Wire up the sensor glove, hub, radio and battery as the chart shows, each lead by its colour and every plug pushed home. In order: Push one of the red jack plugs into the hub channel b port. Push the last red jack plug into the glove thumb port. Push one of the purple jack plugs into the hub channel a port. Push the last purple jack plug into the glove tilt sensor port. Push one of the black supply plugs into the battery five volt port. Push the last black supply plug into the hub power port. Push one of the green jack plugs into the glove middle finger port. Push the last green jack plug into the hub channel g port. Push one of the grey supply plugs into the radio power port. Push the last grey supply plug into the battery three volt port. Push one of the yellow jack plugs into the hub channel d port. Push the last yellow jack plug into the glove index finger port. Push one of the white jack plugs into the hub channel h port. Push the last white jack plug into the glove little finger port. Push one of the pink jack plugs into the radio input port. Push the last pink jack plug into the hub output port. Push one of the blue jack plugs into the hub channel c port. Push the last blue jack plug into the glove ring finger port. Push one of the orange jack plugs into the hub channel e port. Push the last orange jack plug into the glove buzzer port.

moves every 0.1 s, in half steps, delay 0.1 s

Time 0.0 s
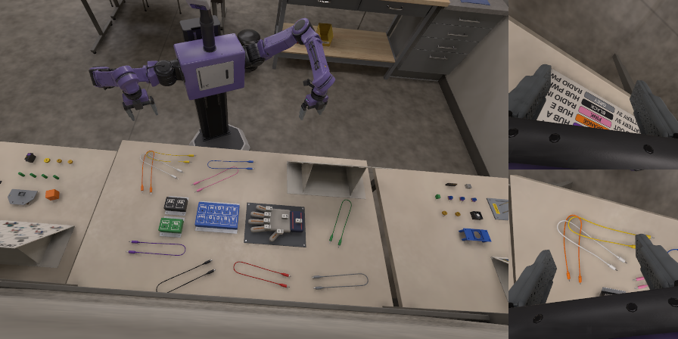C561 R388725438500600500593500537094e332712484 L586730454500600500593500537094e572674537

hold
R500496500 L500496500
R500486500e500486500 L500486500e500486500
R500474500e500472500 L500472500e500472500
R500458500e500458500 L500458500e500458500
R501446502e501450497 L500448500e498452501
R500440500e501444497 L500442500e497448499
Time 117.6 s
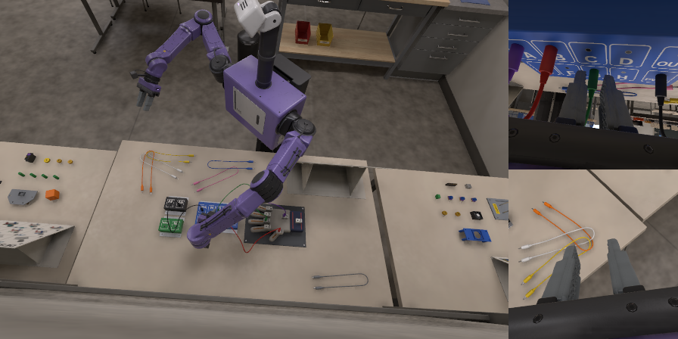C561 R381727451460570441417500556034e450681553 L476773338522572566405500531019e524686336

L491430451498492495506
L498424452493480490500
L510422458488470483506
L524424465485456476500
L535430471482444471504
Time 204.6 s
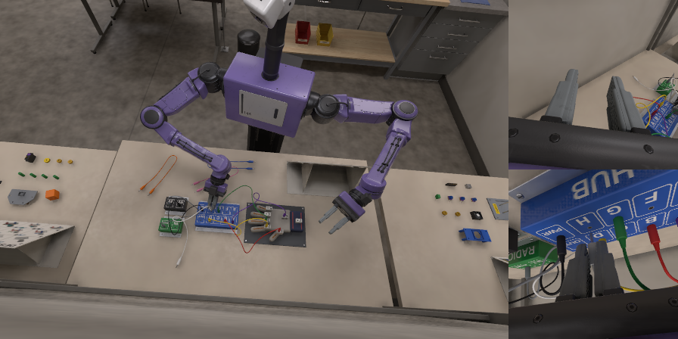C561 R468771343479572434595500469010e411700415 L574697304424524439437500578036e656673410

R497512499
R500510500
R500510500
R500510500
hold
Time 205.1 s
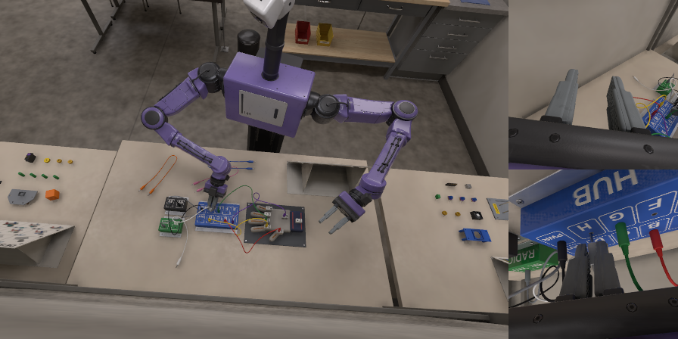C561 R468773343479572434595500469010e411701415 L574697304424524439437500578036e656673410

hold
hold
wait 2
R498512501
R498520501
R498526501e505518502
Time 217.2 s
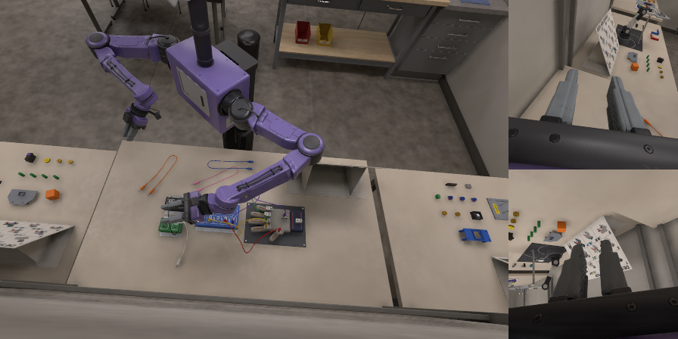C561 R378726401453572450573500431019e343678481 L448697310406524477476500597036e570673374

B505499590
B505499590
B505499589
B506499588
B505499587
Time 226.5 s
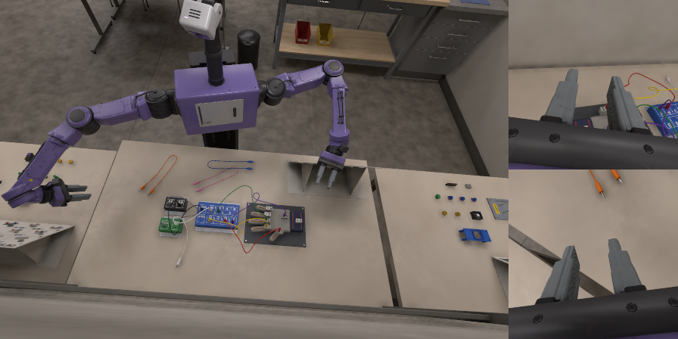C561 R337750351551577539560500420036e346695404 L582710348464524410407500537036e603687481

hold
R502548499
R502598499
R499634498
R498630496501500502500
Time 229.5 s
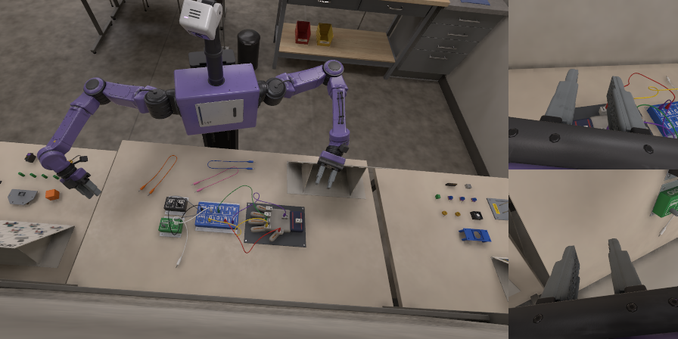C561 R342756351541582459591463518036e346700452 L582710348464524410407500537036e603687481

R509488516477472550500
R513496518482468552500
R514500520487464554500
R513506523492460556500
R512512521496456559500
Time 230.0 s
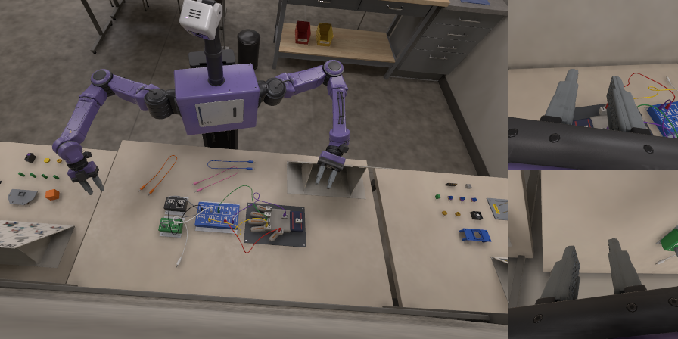C561 R345755356514588455587511548036e350698462 L582710348464524410407500537036e603687481

R509518520499452560500
R508522518501448561500e505460511
R505526515503442560500e502456504
R504528514506438561500
R505530511507434560500
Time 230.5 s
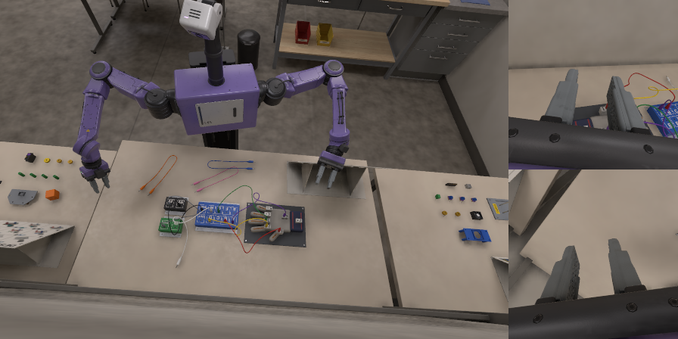C561 R346760359492590457549541577036e351689464 L582710348464524410407500537036e603687481

R505530511507432560500
R505528511507430560500
R507526510507428558500e500468491
R506524508504426557500e502472490
R507524506503426556500e502478495
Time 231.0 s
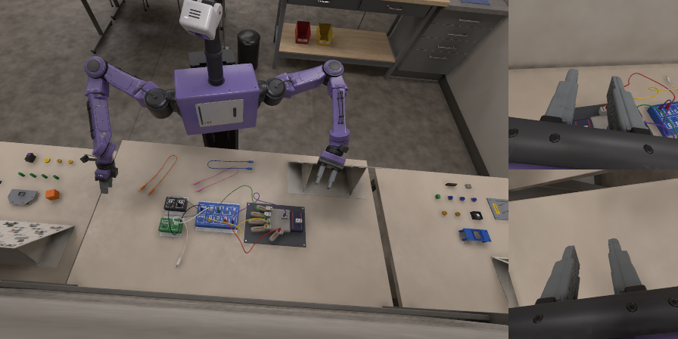C561 R348767361476584452478544587036e351682462 L582710348464524410407500537036e603687481

R506524504501428556500e501490497
R505524502499428555500e502498504
R504522500496428554500
R504520498495428553500
R505518496492430550500
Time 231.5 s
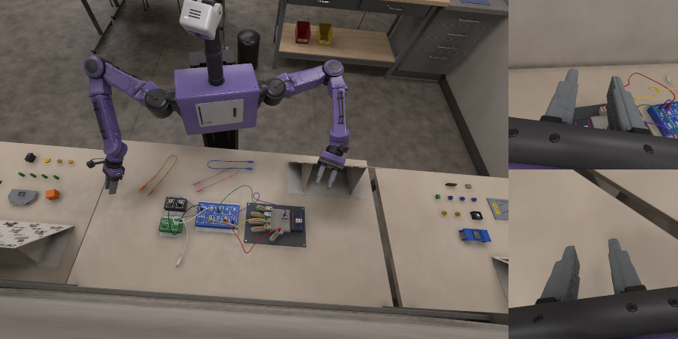C561 R349772362474572435420521556036e351682463 L582710348464524410407500537036e603687481

R504516494489434544500
R503514497491452535500
R502510499494472525500
R502506499
hold
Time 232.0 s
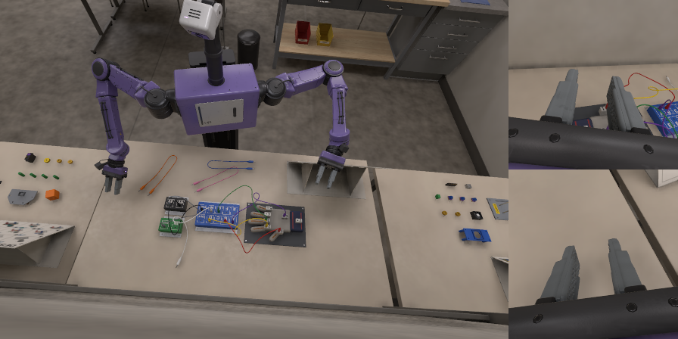C561 R350775361481561423403499524036e354689469 L582710348464524410407500537036e603687481

hold
hold
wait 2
R502496499504482498500
R504490498507462497500
R503482497513444501500
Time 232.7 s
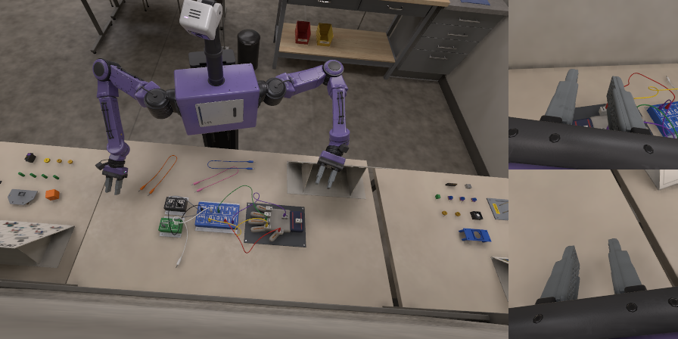C561 R350775361485562423402500518036e353686467 L582710348464524410407500537036e603687481

R504474494518438505500
R501466493520434511500
R500460491519432513500
R497458493516434515500e499444445
R497456493514438516500e501464464
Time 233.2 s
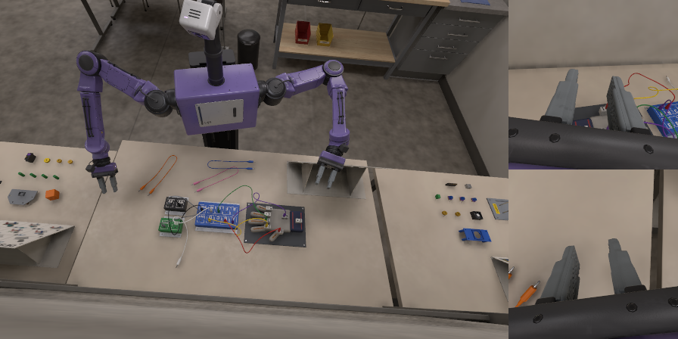C561 R350768359518573434405494468036e351667453 L582710348464524410407500537036e603687481

R493456494510444513500e501476473
R492456493509446511500e498484477
R490458492507450510500
R488464488506452508500
R484474483503456507500
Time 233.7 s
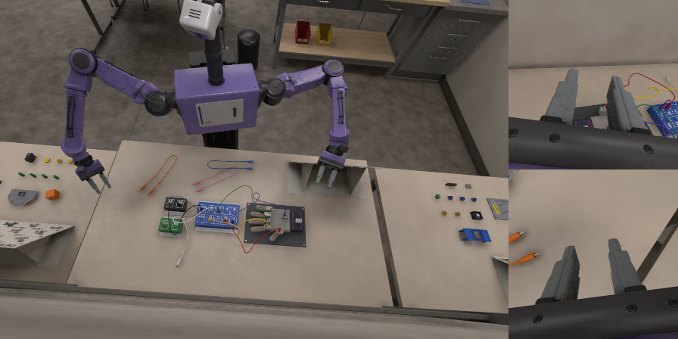C561 R348758358535580452429490431036e351664447 L582710348464524410407500537036e603687481

R479484479502456505500
R476496476502456505500
R473506475502456504500
R477520478502454504500
R480530480503452503500
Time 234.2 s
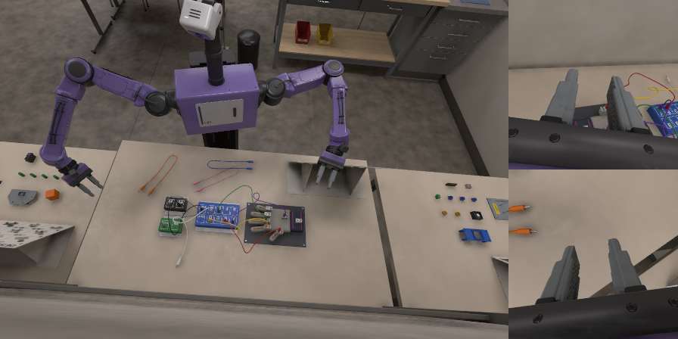C561 R343756353546583468458489410036e346671437 L582710348464524410407500537036e603687481

R483536486503448501500
R484540490504444500500
R486544493504440500500
R487546495506436499500
R488546499509430496500
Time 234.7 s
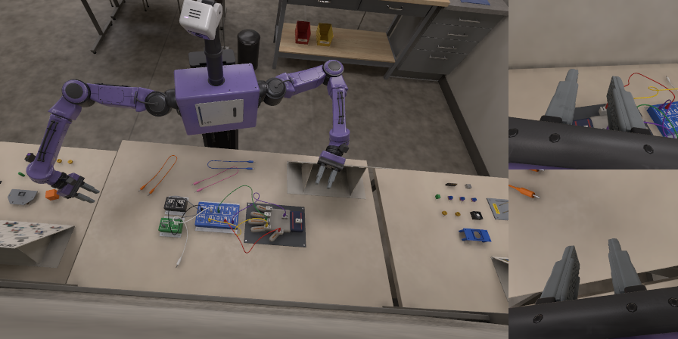C561 R339766350555584497506492401036e343686421 L582710348464524410407500537036e603687481

R492544501512426492500
R494542505516426493500
R493538508519430494500
R495528509515448493500
R498518505508468494500
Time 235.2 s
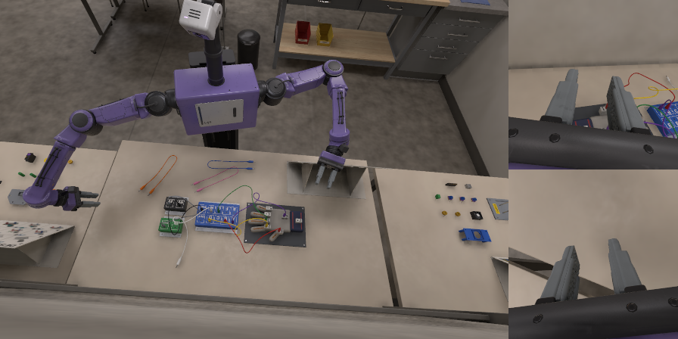C561 R337775351551578536557500418036e349704400 L582711348464524410407500537036e603687481

R502508504503486497500
hold
hold
hold
hold
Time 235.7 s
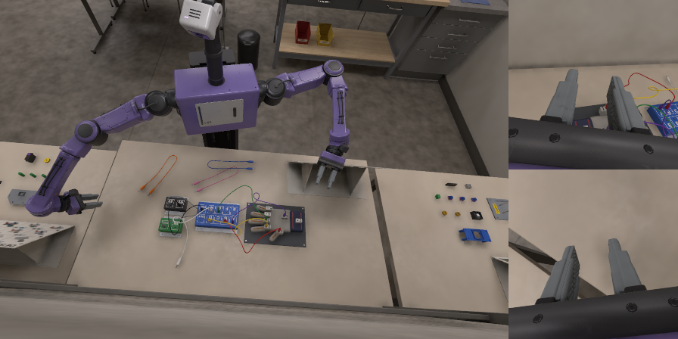C561 R337776351550577540562500421036e351706397 L582710348464524410407500537036e603687481

R500496500499504503500
R501492502499512507500
R503482503498524514500
R506476504496536521500
R506468504494546527500
R509462505493554529500
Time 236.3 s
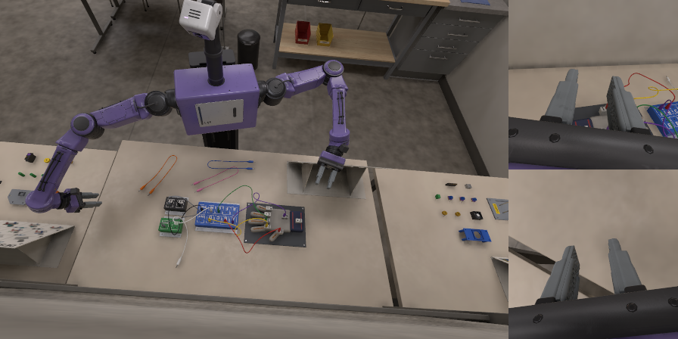C561 R338773352548582531548505412036e345697408 L582710348464524410407500537036e603687481

R508458503492558530500
R508458503490562526500e491424583
R508458503488562523500e500424577
R509458505489564520500
R509458505488564517500
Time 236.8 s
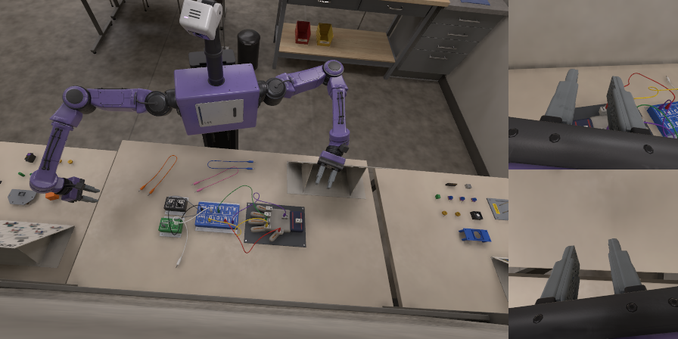C561 R340763353536593504502504400036e343680426 L582710348464524410407500537036e603687481

R510462507486564513500
R513470509483564510500
R517478514482564508500
R521488517480564505500
R522496519479562503500
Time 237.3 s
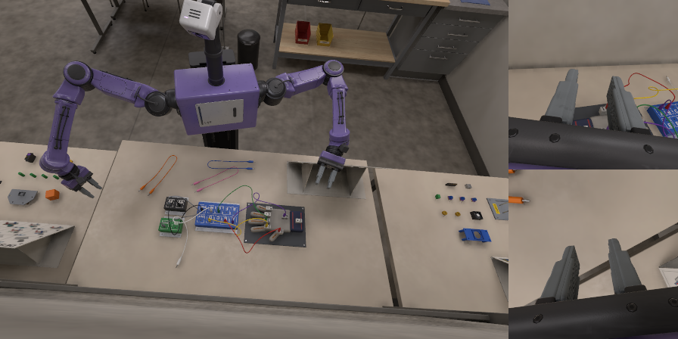C561 R343756355520595474448488415036e349667442 L582710348464524410407500537036e603687481

R520506520476562500500
R518514516475562498500
R515524513472560495500
R513530509470560492500
R510534508469558490500
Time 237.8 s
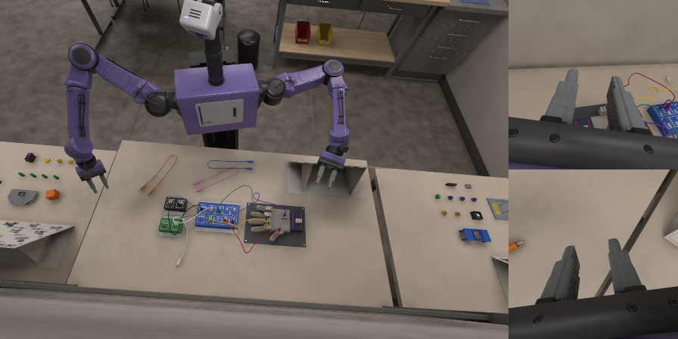C561 R347760359503586450415476454036e356655447 L582710348464524410407500537036e603687481

R511536506467556486500
R510536507465554485500
R508536507462554484500
R501536508461554482500
R499536507460550481500e456568489
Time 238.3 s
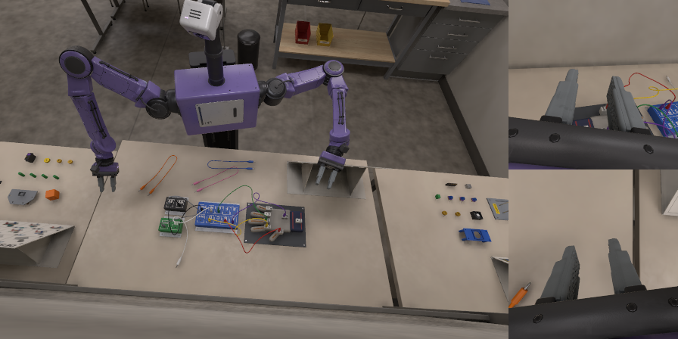C561 R350767360489572432402481496036e355652430 L582711348464524410407500537036e603687481

R497534503460544481500e455574494
R498532501466538483500
R499524498475528487500
R499514498483518492500
R500506500489508496500
